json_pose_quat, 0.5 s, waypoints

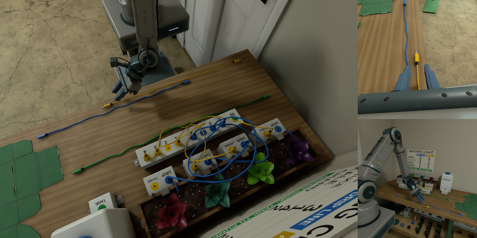R 417 -230 56, -4 -70 -71, -100 5 0, 28. Camera 891 -186 714, -37 18 -91, 43 90 0
{"arm": {"position": [0.417, -0.230, 0.056], "rotation": [0.277, 0.637, -0.670, 0.262], "gripper": 0.028}}

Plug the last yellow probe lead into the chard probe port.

{"arm": {"position": [0.416, -0.275, 0.029], "rotation": [0.276, 0.640, -0.667, 0.264]}}
